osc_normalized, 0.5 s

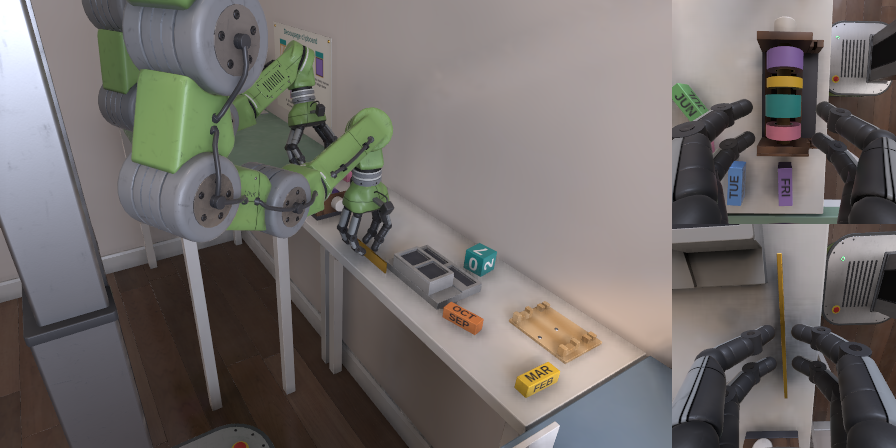R 438 0 29, 0 0 -100, -100 1 0, 15, tips 18 -16 147, 18 15 147, -18 16 146, -18 -16 146. L 475 297 105, 0 -35 -94, -100 0 0, 60, tips 18 38 146, 18 -38 147, -18 -38 147, -18 38 147. Base. Camera -67 -750 586, 44 75 -49, 87 -50 1

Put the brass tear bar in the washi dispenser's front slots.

[0.000, -0.185, 0.000, 0.000, 0.005, 0.007, 0.76, 0.000, 0.000, 0.000, 0.000, 0.000, 0.000, 0.000, 0.000, 0.000, 0.000, 0.000, 0.000, 0.000, 0.000, 0.000, 0.000, 0.000, 0.000, 0.04, 0.000, 0.000, 0.000, 0.000, 0.000, 0.000, 0.000, 0.000, 0.000, 0.000, 0.000, 0.000, 0.000, 0.000, 0.000]
